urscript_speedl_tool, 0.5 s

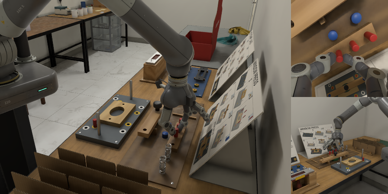R 118 500 725, 6 100 4, 82 -7 57, 11, tips 0 -18 175, 30 117 163, 0 16 177, -30 118 163. Base. Camera 1364, 1 46 89, 100 -2 0

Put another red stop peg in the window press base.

speedl(in_tool([0.116, -0.060, -0.102, 0.00, 0.03, -0.35]), a=5)
rq_move(255)
set_thumb([0.000, 0.000, 0.000])
set_index([0.000, -0.024, 0.016])
set_middle([0.000, 0.000, 0.000])
set_ring([0.000, -0.024, 0.016])
set_base([0.000, 0.000, 0.000])
